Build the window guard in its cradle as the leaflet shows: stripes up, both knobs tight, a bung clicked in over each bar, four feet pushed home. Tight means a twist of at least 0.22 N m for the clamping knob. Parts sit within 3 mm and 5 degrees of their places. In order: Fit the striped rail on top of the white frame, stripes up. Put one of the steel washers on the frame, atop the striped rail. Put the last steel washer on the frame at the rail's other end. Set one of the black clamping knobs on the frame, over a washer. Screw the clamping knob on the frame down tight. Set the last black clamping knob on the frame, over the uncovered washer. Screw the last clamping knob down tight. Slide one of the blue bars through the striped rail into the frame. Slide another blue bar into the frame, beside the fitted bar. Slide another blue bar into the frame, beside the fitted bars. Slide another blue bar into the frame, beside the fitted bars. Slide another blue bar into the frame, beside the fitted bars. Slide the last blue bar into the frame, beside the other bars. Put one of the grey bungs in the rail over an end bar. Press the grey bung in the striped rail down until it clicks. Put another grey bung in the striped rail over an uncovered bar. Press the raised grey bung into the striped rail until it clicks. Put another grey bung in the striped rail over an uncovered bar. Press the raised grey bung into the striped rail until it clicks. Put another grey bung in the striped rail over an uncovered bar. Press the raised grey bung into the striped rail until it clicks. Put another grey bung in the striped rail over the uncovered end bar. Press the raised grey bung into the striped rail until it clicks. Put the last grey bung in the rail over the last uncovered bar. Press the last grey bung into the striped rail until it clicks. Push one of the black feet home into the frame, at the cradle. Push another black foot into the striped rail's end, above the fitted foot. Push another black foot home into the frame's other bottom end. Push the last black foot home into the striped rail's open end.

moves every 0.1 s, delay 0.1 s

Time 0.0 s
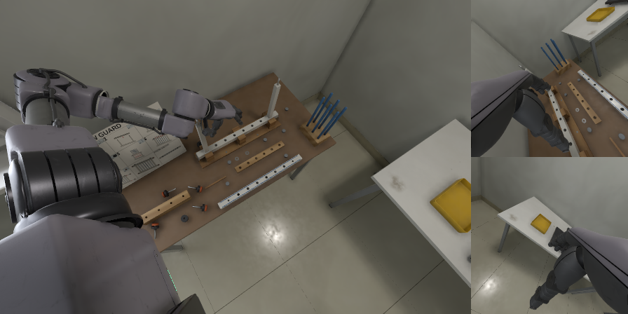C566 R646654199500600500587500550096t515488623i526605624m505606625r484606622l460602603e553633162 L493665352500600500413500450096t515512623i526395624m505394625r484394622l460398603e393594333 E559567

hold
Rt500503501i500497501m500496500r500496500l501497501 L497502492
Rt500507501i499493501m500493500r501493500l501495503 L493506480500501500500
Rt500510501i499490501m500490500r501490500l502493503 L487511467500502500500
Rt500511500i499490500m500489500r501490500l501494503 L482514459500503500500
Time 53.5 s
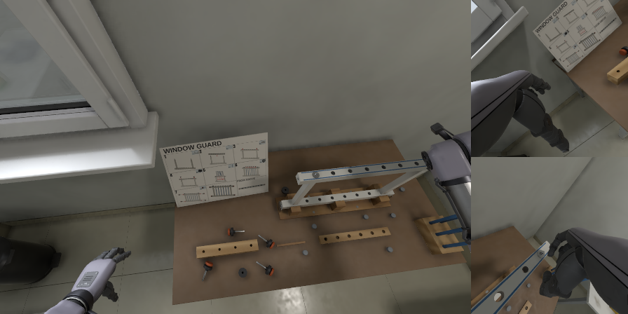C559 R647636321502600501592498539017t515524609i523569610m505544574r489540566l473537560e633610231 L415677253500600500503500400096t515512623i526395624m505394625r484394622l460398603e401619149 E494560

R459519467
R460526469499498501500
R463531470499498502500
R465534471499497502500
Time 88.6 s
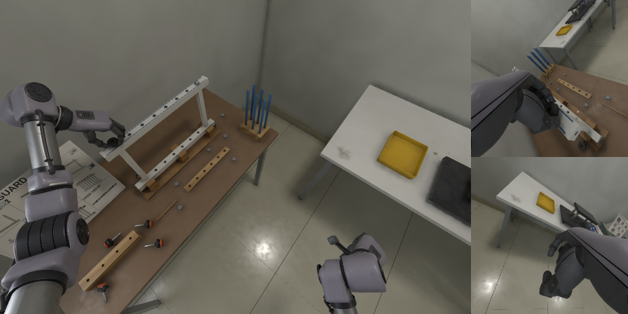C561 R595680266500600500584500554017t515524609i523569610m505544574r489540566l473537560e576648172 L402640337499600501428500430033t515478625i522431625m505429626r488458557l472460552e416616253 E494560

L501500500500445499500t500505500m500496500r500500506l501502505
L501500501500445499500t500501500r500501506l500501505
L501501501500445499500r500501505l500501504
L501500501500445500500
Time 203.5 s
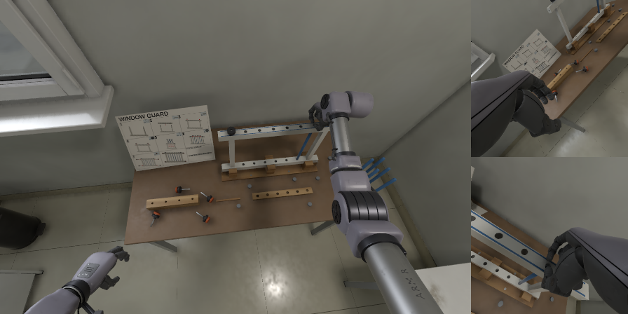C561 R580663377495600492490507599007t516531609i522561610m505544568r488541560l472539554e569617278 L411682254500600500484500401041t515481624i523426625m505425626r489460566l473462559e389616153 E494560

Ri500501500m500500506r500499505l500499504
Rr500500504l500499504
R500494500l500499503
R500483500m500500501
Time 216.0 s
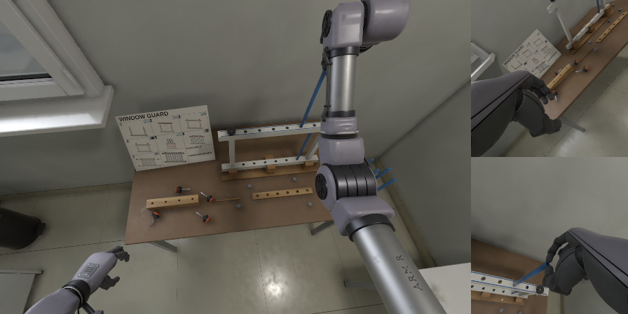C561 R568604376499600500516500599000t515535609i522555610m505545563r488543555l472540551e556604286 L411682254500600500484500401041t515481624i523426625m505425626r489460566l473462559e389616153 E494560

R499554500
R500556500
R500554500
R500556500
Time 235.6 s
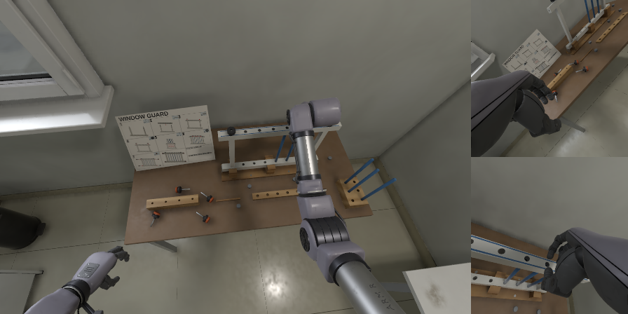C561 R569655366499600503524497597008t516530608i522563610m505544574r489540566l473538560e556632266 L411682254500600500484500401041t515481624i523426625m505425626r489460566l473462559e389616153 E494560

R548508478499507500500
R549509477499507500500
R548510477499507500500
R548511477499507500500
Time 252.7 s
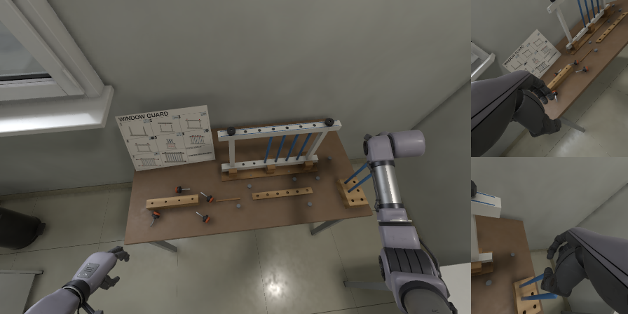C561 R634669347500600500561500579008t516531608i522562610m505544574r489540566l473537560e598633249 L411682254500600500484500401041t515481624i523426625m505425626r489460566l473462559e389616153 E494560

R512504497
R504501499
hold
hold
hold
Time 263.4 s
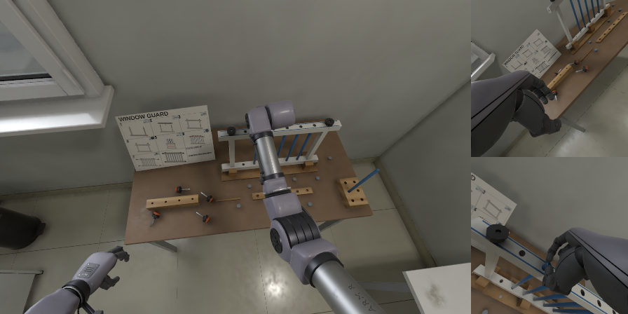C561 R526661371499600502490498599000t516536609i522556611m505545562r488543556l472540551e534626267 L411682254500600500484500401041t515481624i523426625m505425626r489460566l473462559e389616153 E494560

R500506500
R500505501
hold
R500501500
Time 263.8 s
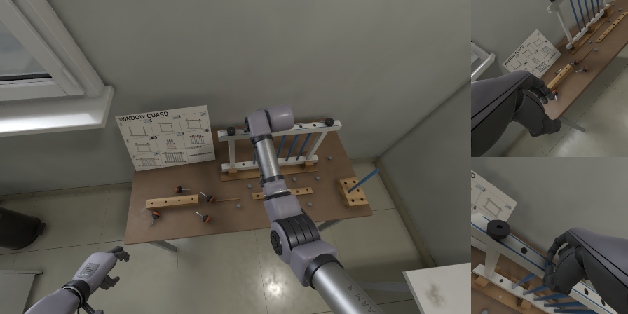C561 R526663371499600502490498599000t516536609i522556611m505545562r488543556l472540551e534626267 L411682254500600500484500401041t515481624i523426625m505425626r489460566l473462559e389616153 E494560

R500500500
hold
Rt503513494i499486491
Rt501504498i500495497
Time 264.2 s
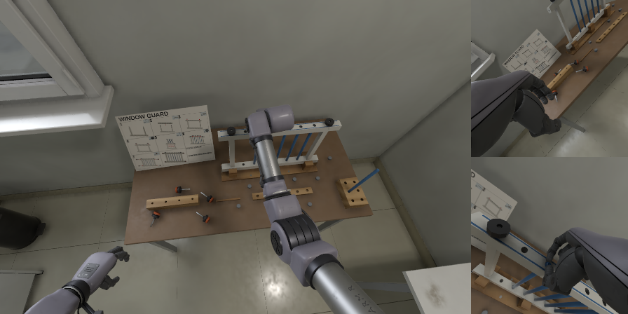C561 R526663371499600502490498599000t516535609i522556611m505545562r488543556l472540551e534626267 L411682254500600500484500401041t515481624i523426625m505425626r489460566l473462559e389616153 E494560

Rt500499500i500501500
hold
Rt500499500i500502500
Rt500497500i500504500m500499503r500499503l500499502
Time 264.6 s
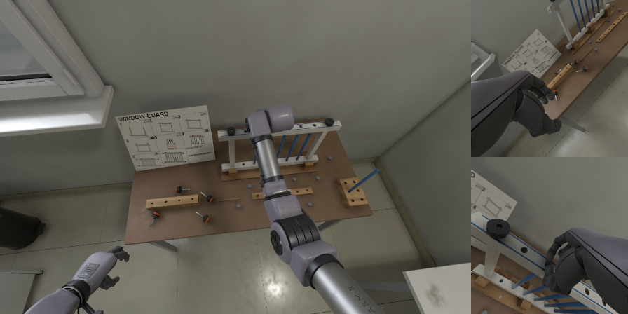C561 R526663371499600502490498599001t516535609i522557611m505545562r488543556l472540551e534626267 L411682254500600500484500401041t515481624i523426625m505425626r489460566l473462559e389616153 E494560

Rt500495500i501506499m500499506r500499505l500499504
Rt500497500i500504499m500500507r500499506l500499504
Rm500500506r500499506l500499505
Rm500500506r500499505l500499505
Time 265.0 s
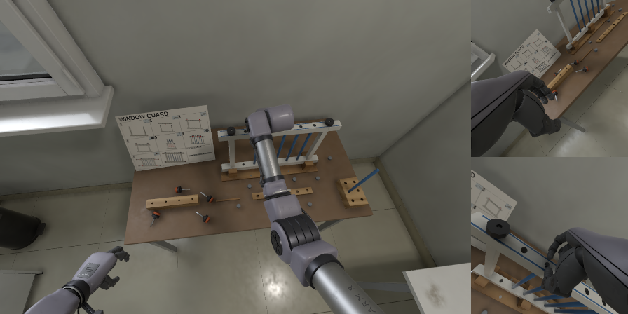C561 R526663371499600502490498599007t515531609i522562610m505544570r489541562l473539555e534626267 L411682254500600500484500401041t515481624i523426625m505425626r489460566l473462559e389616153 E494560

R500498500i500501500r500499504
R500488500t500499500
R504479499m500500501
R520481495500499500500
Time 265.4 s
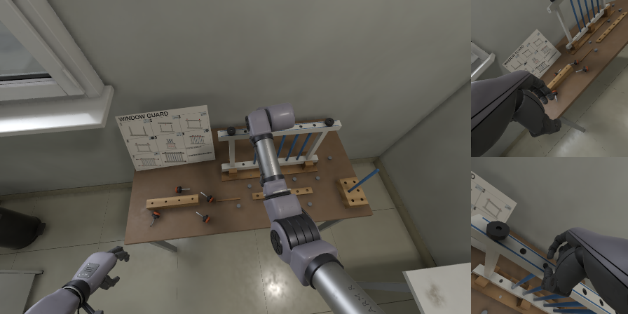C561 R526658371499600502490497599008t515531609i522563610m505544574r489540566l473538559e534626267 L411682254500600500484500401041t515481624i523426625m505425626r489460566l473462559e389616153 E494560

R538493490500498500500l500500501
R550501485499497500500
R554503483499497500500
R553503482499497500500
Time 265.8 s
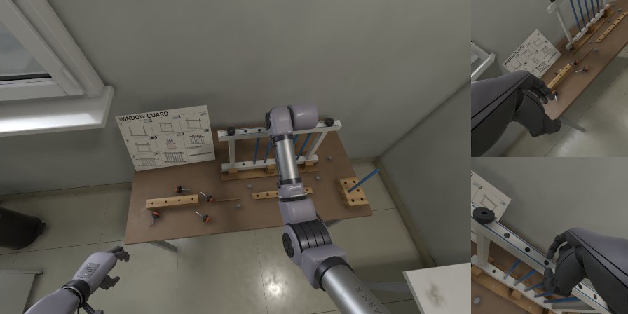C561 R547657365499600502486498599008t515530609i522563610m505544574r489540566l473538560e546632264 L411682254500600500484500401041t515481624i523426625m505425626r489460566l473462559e389616153 E494560

R553505481499497500500
R552506480500497500500
R551507479500497500500
R552508477499496500500
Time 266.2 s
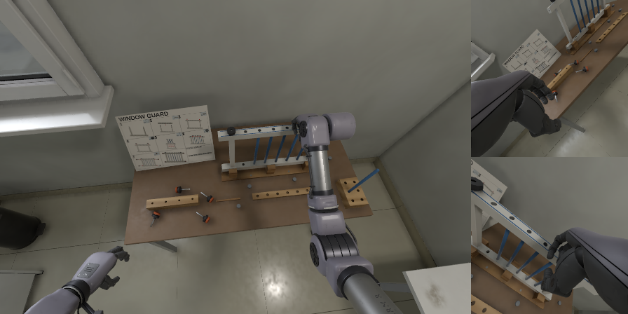C561 R565659357499600502482498598008t515530609i522563610m505544574r489540566l473538560e564639258 L411682254500600500484500401041t515481624i523426625m505425626r489460566l473462559e389616153 E494560

R552509478499496500500
R552509479500497500500
R551509481500497500500
R553509483499496500500
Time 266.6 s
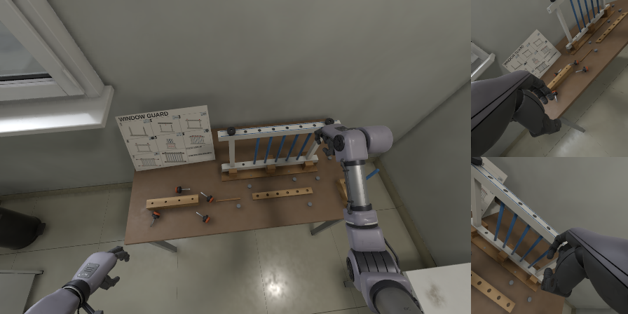C561 R586663348499600501477498597008t515530609i522563610m505544574r489540566l473538560e586640248 L411682254500600500484500401041t515481624i523426625m505425626r489460566l473462559e389616153 E494560

R554508485499496500500
R554507486500496500500
R554507487500497500500
R554507488500497500500
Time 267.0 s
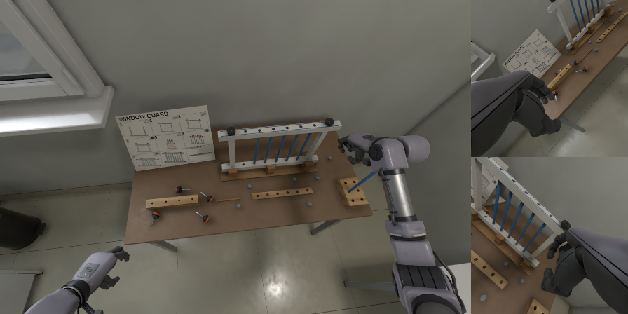C561 R609666342499600501472499596008t515530609i522563610m505544574r489540566l473538560e607633240 L411682254500600500484500401041t515481624i523426625m505425626r489460566l473462559e389616153 E494560

R554507489500496500500
R554506489500496499500
R550506490500496499500
R539506493500497500500
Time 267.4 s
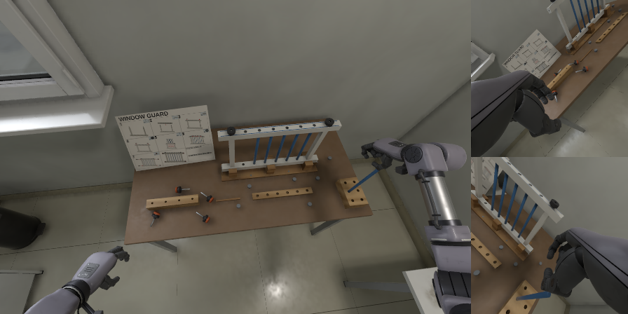C561 R630669338500600500466500594008t515530609i522563610m505544574r489540566l473538560e618623237 L411682254500600500484500401041t515481624i523426625m505425626r489460566l473462559e389616153 E494560

R527505496500498500500
R514503498
hold
hold
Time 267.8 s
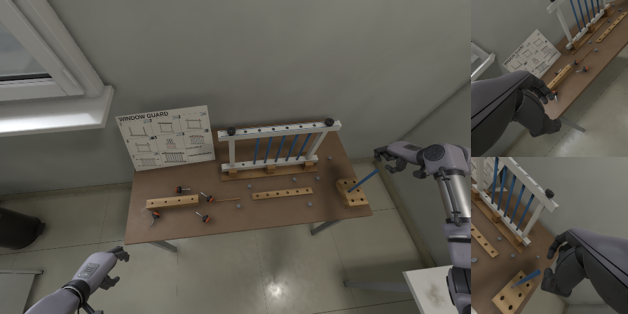C561 R637670336500600500465500594008t515530609i522563610m505544574r489540566l473538560e620621238 L411682254500600500484500401041t515481624i523426625m505425626r489460566l473462559e389616153 E494560

hold
hold
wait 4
R500509499
R500517499
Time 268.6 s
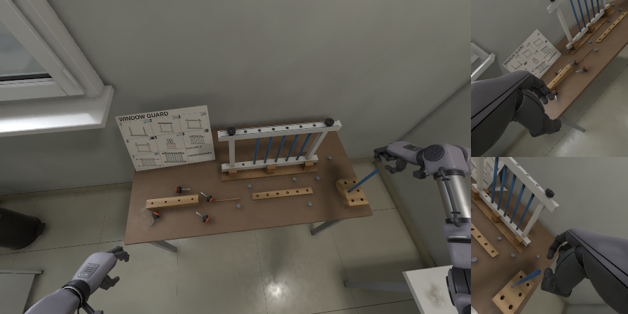C561 R637672336500600500465500594008t515530609i522563610m505544574r489540566l473538560e620621238 L411682254500600500484500401041t515481624i523426625m505425626r489460566l473462559e389616153 E494560

R499522500
R500519501
R500514501
R500509500
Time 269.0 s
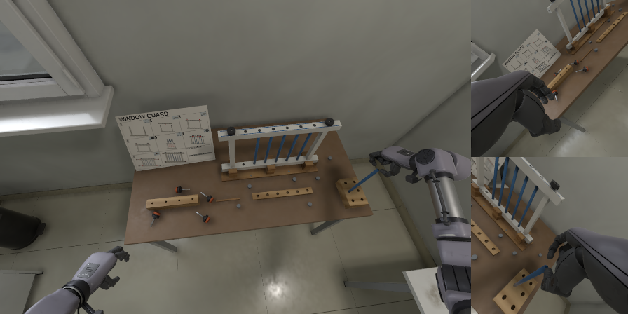C561 R637679336500600500465500594008t515530609i522563610m505544574r489540566l473538560e617624240 L411682254500600500484500401041t515481624i523426625m505425626r489460566l473462559e389616153 E494560

R500505500
R500502500
hold
Rt500502500i500498500
Rt500505500i499495500
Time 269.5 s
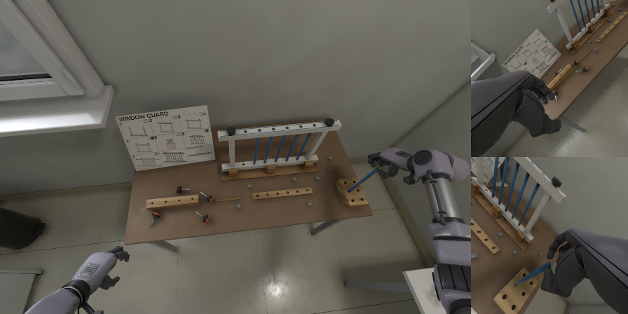C561 R637680336500600500465500594008t515530609i522562610m505544574r489540566l473538560e616624240 L411682254500600500484500401041t515481624i523426625m505425626r489460566l473462559e389616153 E494560

hold
Rt500504500i500495500
Rt500503500i499495500
Rt501501498i500496498
Rt501508495i499492494m500500497r500500498l500500498
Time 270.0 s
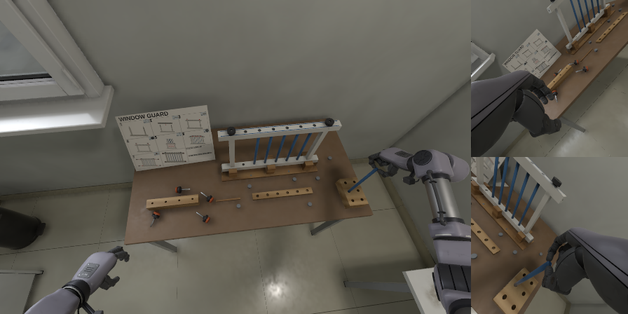C561 R637680336500600500465500594001t515534609i522557611m505544574r489540566l473538560e616624240 L411682254500600500484500401041t515481624i523426625m505425626r489460566l473462559e389616153 E494560

Rt502514491i499487490r500500497
Rt502515492i499487491m500500497l500500497
Rt504516492i499485491m500500497r500500497
Rt504516492m500500497r500500497l500500498
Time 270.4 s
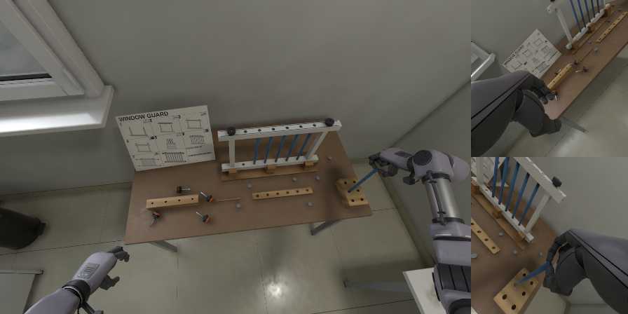C561 R637680336500600500465500594000t514535608i522556609m505544571r489540563l473538557e616624240 L411682254500600500484500401041t515481624i523426625m505425626r489460566l473462559e389616153 E494560

Rm500500497l500500498
Rm500500497r500500497l500500498
R500498500
R500487500m500500497r500501497l500501498
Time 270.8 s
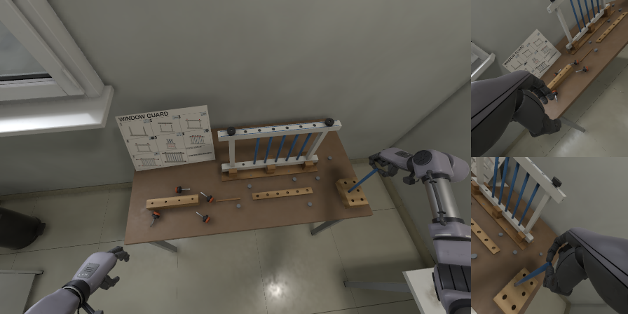C561 R637680336500600500465500594000t514535608i522555610m505544566r489540559l473538555e616624240 L411682254500600500484500401041t515481624i523426625m505425626r489460566l473462559e389616153 E494560

R500474500
R501466500
R499464500m500501498r500501499l500501498
R493459499499499500500
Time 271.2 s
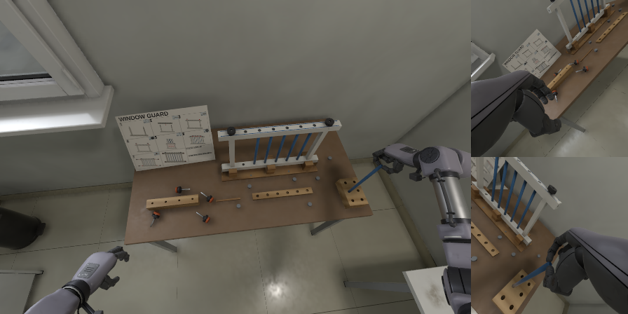C561 R637670336500600501465500594000t514535608i522555610m505544564r488541557l473539553e621620238 L411682254500600500484500401041t515481624i523426625m505425626r489460566l473462559e389616153 E494560

R485454499499498500500
R476452501
R470452503500498501500
R467453506500498501500
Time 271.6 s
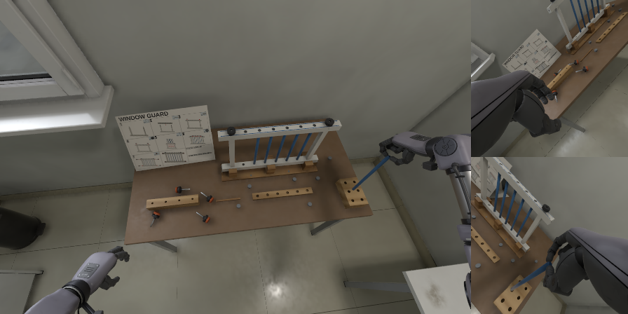C561 R630651336501600500463500593000t514535608i522556610m505545563r488542556l472540551e625615236 L411682254500600500484500401041t515481624i523426625m505425626r489460566l473462559e389616153 E494560

R466455508500497501500
R464455512
R463456514500498500500
R463456516499498500500
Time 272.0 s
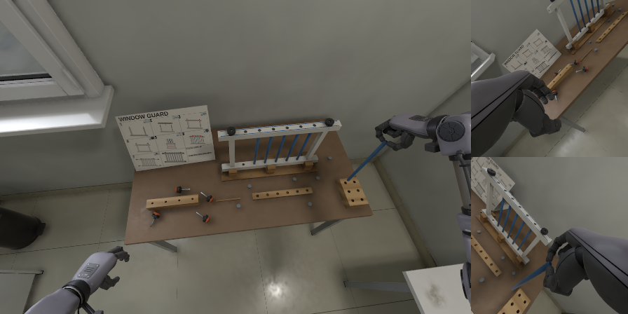C561 R614631341500600501460500592000t514535608i522556610m505545563r488542556l472540551e620616246 L411682254500600500484500401041t515481624i523426625m505425626r489460566l473462559e389616153 E494560

R462457517499497500500
R462458519500497500500
R462461519500497500500
R460462519
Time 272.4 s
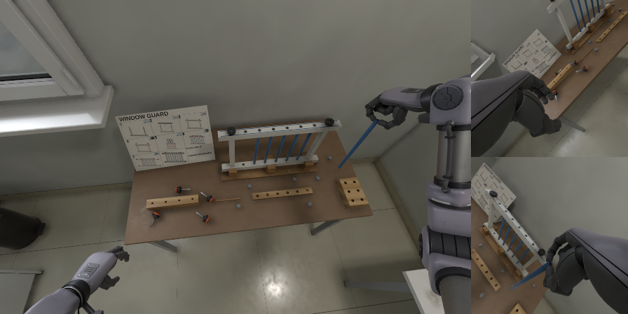C561 R599614348500600500456500590000t514535608i522556610m505545563r488542556l472540551e604615264 L411682254500600500484500401041t515481624i523426625m505425626r489460566l473462559e389616153 E494560

R459463520499498500500
R457463520500497500500
R456464519500497499500
R455467518500498499500
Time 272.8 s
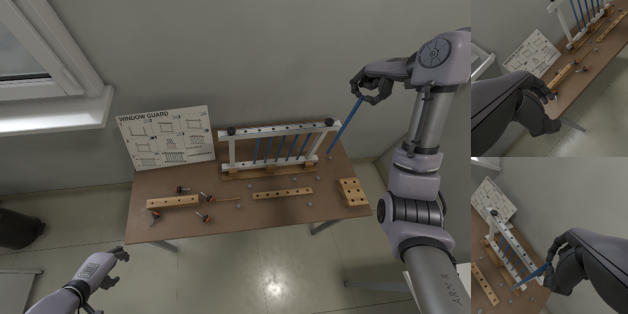C561 R584601355499600500454500589000t514535608i522556610m505545563r488542556l472540551e584607280 L411682254500600500484500401041t515481624i523426625m505425626r489460566l473462559e389616153 E494560

R455469517500498500500
R452471517500497500500
R451473516500497500500
R449476514500497500500
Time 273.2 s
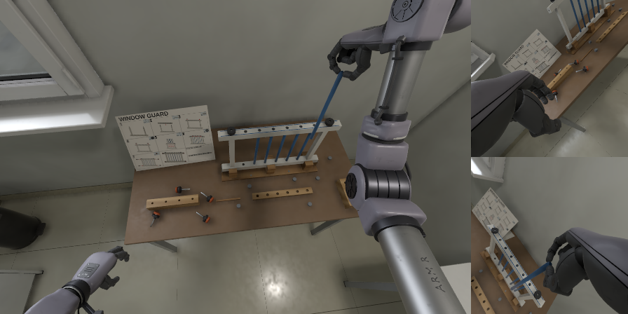C561 R565588363500600500451500587000t514535608i522556610m505545563r488542556l472540551e565595289 L411682254500600500484500401041t515481624i523426625m505425626r489460566l473462559e389616153 E494560

R447477513501497500500
R446482511t506516491i499485489r500501499l500501499
R444486509500498500500
R443492507500497500500
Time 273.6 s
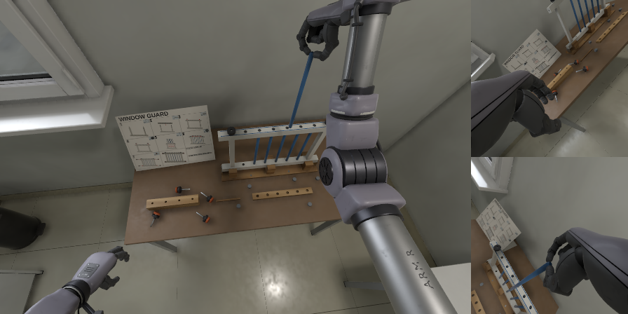C561 R543580368500600500448500585000t515535608i522556610m505545563r488543556l472540551e549585291 L411682254500600500484500401041t515481624i523426625m505425626r489460566l473462559e389616153 E494560

R444497505500496500500
R447506503501497500500
R453514501501498500500
R465522500500498500500
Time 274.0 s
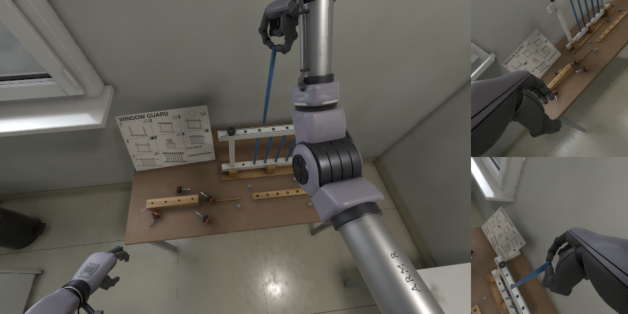C561 R519581370500600500444500583000t515535608i522556610m505545563r488543556l472541551e536582289 L411682254500600500484500401041t515481624i523426625m505425626r489460566l473462559e389616153 E494560

R476526500500498500500
R488525500500498500500
R494519500
R498510500
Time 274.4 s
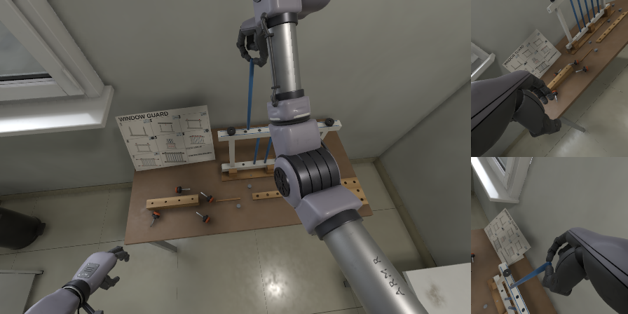C561 R512590370500600499442501581000t515535608i522556610m505545563r488543556l472541551e532588287 L411682254500600500484500401041t515481624i523426625m505425626r489460566l473462559e389616153 E494560

hold
hold
hold
hold
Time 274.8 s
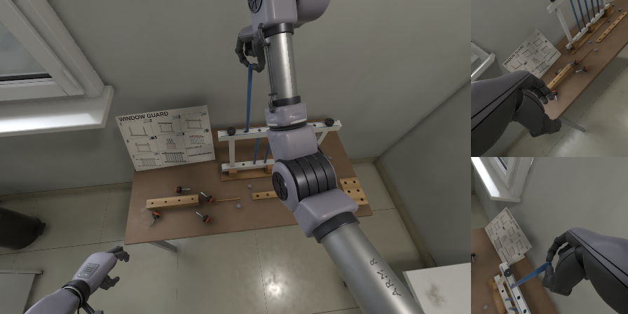C561 R512592370500600500442500581000t515535608i522556610m505545563r488543556l472541551e531589286 L411682254500600500484500401041t515481624i523426625m505425626r489460566l473462559e389616153 E494560

hold
hold
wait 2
R499501501
R499503503
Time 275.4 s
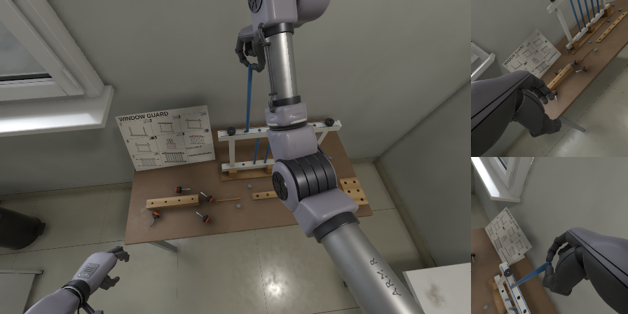C561 R512592370500600500442500581000t515535608i522556610m505545563r488543556l472541551e531589286 L411682254500600500484500401041t515481624i523426625m505425626r489460566l473462559e389616153 E494560

R498504504
R498503505
R498503505
R498504504
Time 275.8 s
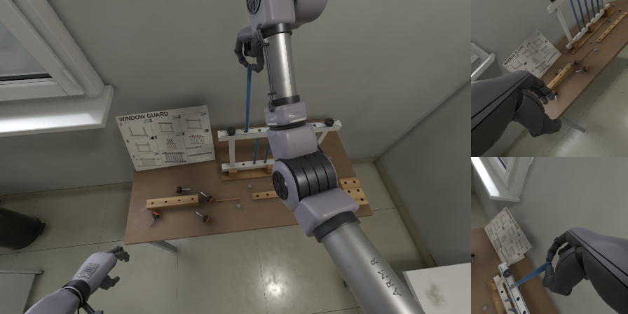C561 R511593372500600500442500581000t515535608i522556610m505545563r488543556l472541551e531588287 L411682254500600500484500401041t515481624i523426625m505425626r489460566l473462559e389616153 E494560

R499505503
R499505502
R500506502
R500506501
